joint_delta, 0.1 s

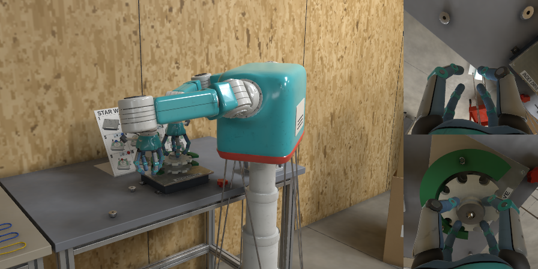R joints 78 23 -77 102 79 -87 -30, 359 -8 979, 1 0 -100, -57 82 -1, 56, tips 0 -35 123, 34 0 123, 0 34 123, -35 0 123. L joints 62 73 -68 132 -98 83 38, 332 271 1000, -1 0 -100, 82 -57 0, 38, tips 0 25 123, 26 0 123, 0 -26 123, -25 0 123. Torso joints 537. Base. Camera -331 1521 1494, 34 -90 -25, -94 -35 0

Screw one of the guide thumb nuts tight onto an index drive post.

R514510517511520485503499t500500500i500500500m500499500r500500500 L500500500500500500500501t500500500m500499500r500500500 B500500500
